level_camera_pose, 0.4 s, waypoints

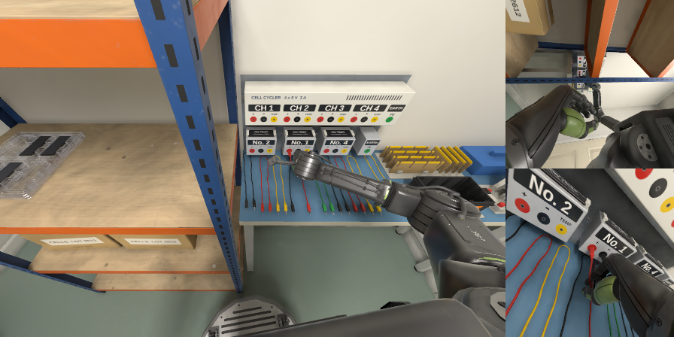R 170 575 497, 4 98 17, 21 -17 96, 0, tips 15 37 125, 16 56 126, 6 47 78, -10 40 66, -21 39 60. L -217 562 -57, 75 -66 5, -7 -15 -99, 10, tips 15 -34 125, 21 -59 126, 4 -59 126, -13 -60 122, -28 -62 109. Base. Head -9 49. Camera 609, 0 75 66, 100 0 0
R543644374504598517521483596000t500500500i500500500m500500500r500500500l500500500 L446640236575434505493485401010t500500500i500500500m500500500r500500500l500500500 B500500500 E500500

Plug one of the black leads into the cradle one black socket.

R551636367504599515521485597000m499501500 L446640235575434505493485401010 B500500499
